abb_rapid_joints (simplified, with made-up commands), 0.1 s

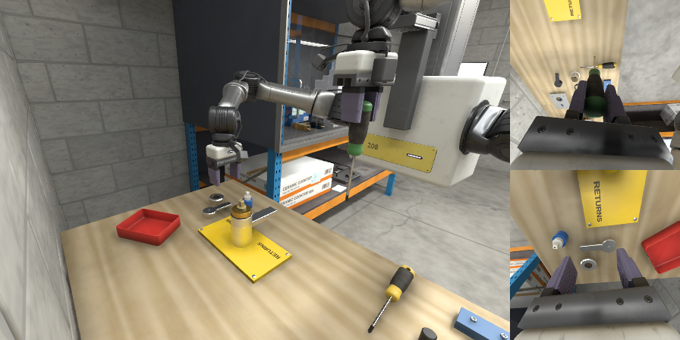R joints 109 50 -117 107 -81 75 131, 507 -268 143, 0 0 -100, 98 21 0, 66. L joints 141 25 -113 111 134 -79 155, 393 69 366, -1 2 -100, -99 12 1, 28. Torso joints 324. Base. Camera 804 343 426, -52 -78 -36, -84 55 2
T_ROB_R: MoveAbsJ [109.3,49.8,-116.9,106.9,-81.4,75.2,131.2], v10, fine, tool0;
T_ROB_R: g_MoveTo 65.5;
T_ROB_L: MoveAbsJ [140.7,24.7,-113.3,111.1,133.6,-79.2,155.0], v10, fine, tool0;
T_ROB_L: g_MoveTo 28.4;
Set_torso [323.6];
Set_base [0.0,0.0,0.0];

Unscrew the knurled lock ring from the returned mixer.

T_ROB_R: MoveAbsJ [108.6,41.9,-114.5,104.7,-79.3,75.3,143.0], v400, fine, tool0;
T_ROB_L: g_MoveTo 0.1;
Set_base [-0.1,0.1,0.0];
